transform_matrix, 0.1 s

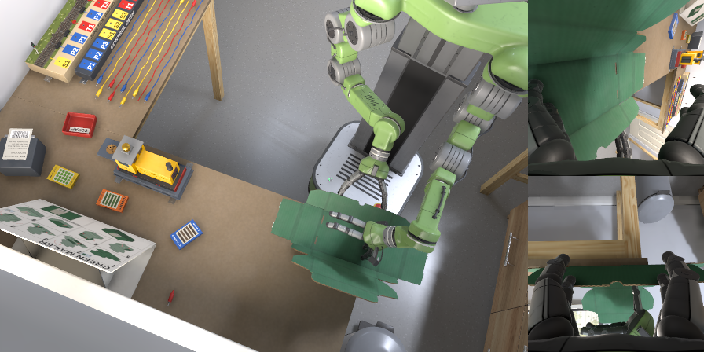R 404 41 844, 74 18 -64, -23 97 0, 126, tips 19 -74 147, 18 74 147, -18 74 147, -18 -74 147. L 562 53 896, 23 -68 -70, 8 -70 71, 126, tips 18 101 127, 18 -100 130, -18 -99 132, -18 103 128. Base. Camera 1020 28 2281, -33 -19 -92, -55 84 2
right matrix: -0.626 -0.233 0.745 0.404 -0.150 0.973 0.178 0.041 -0.766 0.000 -0.643 0.844; gripper: 0.126; thumb: 0.019 -0.074 0.147; index: 0.018 0.074 0.147; middle: -0.018 0.074 0.147; ring: -0.018 -0.074 0.147
left matrix: 0.970 0.078 0.231 0.562 0.218 -0.702 -0.678 0.053 0.109 0.708 -0.697 0.896; gripper: 0.126; thumb: 0.018 0.101 0.127; index: 0.018 -0.100 0.130; middle: -0.018 -0.099 0.132; ring: -0.018 0.103 0.128
base: 0.000 0.000 0.000

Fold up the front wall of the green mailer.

right matrix: -0.626 -0.227 0.746 0.426 -0.146 0.974 0.173 0.046 -0.766 0.000 -0.643 0.860; thumb: 0.019 -0.073 0.147; index: 0.018 0.073 0.147
left matrix: 0.970 0.077 0.232 0.560 0.221 -0.682 -0.697 0.053 0.104 0.727 -0.678 0.889; index: 0.018 -0.102 0.129; middle: -0.018 -0.106 0.125; ring: -0.018 0.103 0.129
